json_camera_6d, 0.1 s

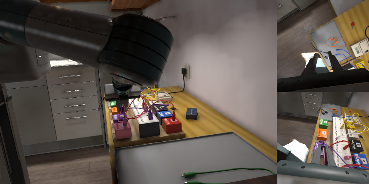R -70 70 910, -8 51 86, 98 -10 16, 14. L -167 -165 1347, 6 96 27, 98 -1 -19, 46. Base. Camera 400, -6 -96 -26
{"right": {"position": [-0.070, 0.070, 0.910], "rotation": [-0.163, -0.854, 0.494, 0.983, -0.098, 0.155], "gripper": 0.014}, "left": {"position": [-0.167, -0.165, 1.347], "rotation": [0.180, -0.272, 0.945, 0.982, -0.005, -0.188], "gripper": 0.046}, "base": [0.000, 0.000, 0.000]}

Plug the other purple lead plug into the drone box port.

{"right": {"position": [-0.070, 0.071, 0.911], "rotation": [-0.163, -0.853, 0.496, 0.983, -0.099, 0.154], "gripper": 0.000}, "left": {"position": [-0.168, -0.165, 1.347], "rotation": [0.180, -0.272, 0.945, 0.982, -0.005, -0.188], "gripper": 0.045}, "base": [0.000, 0.000, 0.000]}
